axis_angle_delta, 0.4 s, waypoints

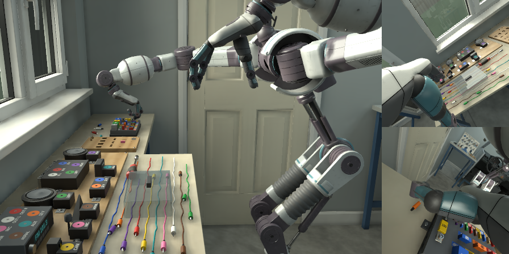R 766 -380 42, -3 0 -100, -100 -5 3, 0, tips 116 60 78, 26 81 137, 9 54 93. L 361 582 369, 0 0 -100, -100 0 0, 119, tips 22 14 152, 30 -130 154, 6 -130 154. Base. Camera 444 1503 487, 0 -97 -25, -100 0 0

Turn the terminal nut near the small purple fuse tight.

right position: 0.2 -1.0 -0.2; rotation: -0.01 0.00 -1.00 45.3; gripper: 0.0; thumb: 0.0 0.0 0.0; index: 0.1 -0.5 -0.2; middle: 0.0 0.0 0.0
left position: 0.1 -0.1 0.0; rotation: 0.60 -0.22 0.77 0.3
base: 0.0 0.0 0.0
